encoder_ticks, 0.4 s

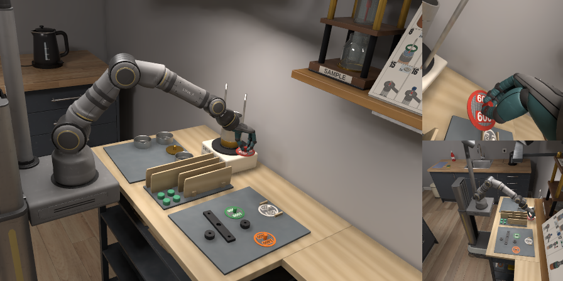R joints 28 31 9 88 -16 16 13, 612 -199 1018, 15 -7 -99, 92 -35 16, 4, tips 13 29 104, 20 45 105, 5 45 105. Torso joints 580. Base. Camera -255 -1155 1663, 54 72 -44, 82 -56 8
2362,2406,2149,3045,1864,2225,2192,4,13,29,104,20,45,105,5,45,105,580,0,0,2048

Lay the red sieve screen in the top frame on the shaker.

2303,2331,2229,3044,1839,2311,2210,0,14,38,100,19,41,103,5,42,103,579,0,0,2048
